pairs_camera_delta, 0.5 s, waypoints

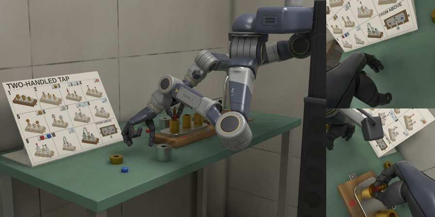R 46 23 1720, -1 98 21, -99 -4 15, 6, tips 15 36 124, 25 56 125, 7 58 126, -10 43 56, -22 42 51. L -81 120 1583, 0 98 21, 98 4 -18, 59, tips 15 -10 124, 24 -83 125, 7 -84 125, -10 -40 66, -22 -39 59. Base. Camera 487, 0 -98 -20

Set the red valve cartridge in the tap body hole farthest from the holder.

R: position x=+0 y=+1 z=+1 rotation rx=+0.0 ry=+0.1 rz=-0.2 grip=+3 thumb thumb_x=+0 thumb_y=-3 thumb_z=+0 index index_x=+0 index_y=+3 index_z=+0 middle middle_x=+0 middle_y=+3 middle_z=+0 ring ring_x=+0 ring_y=+0 ring_z=+0 little little_x=+1 little_y=-1 little_z=+0 | L: position x=+0 y=+0 z=+0 grip=-1 thumb thumb_x=+0 thumb_y=+0 thumb_z=+0 index index_x=+0 index_y=+0 index_z=+0 middle middle_x=+0 middle_y=+0 middle_z=+0 ring ring_x=+0 ring_y=+0 ring_z=+0 little little_x=+0 little_y=+0 little_z=+0 | base forward=+0 left=+0 turn_left=+0.0
